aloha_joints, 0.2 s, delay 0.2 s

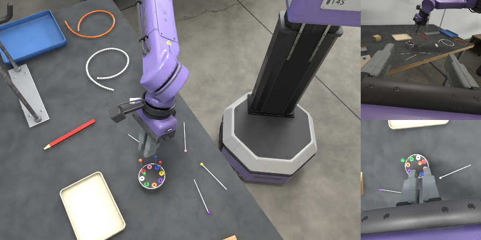R joints 130 75 41 93 61 79 43, 545 -515 137, 29 -19 -94, -73 -68 -9, 13. L joints 123 37 38 98 63 -62 69, 520 26 274, 0 -100 -7, -100 0 -1, 94. Torso joints 776. Camera 845 -413 785, -51 -4 -86, -10 100 1
[2.146, 0.652, 0.655, 1.719, 1.096, -1.081, 1.201, 1.00, 2.274, 1.310, 0.719, 1.626, 1.061, 1.372, 0.754, 0.13, 0.776]

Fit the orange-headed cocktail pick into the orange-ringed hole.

[2.145, 0.652, 0.655, 1.718, 1.096, -1.082, 1.201, 1.00, 2.261, 1.294, 0.719, 1.612, 1.062, 1.371, 0.798, 0.13, 0.776]
